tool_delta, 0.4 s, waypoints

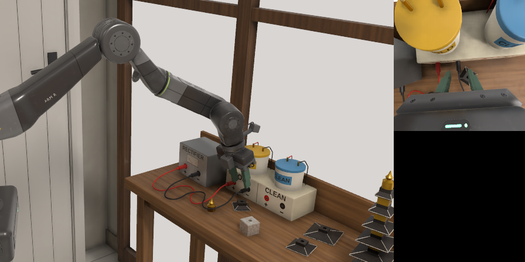R 166 627 1351, 26 94 23, 66 0 -75, 40. Camera 702, 2 33 94, 100 -5 0

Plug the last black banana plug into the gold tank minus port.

R473500436500499500500
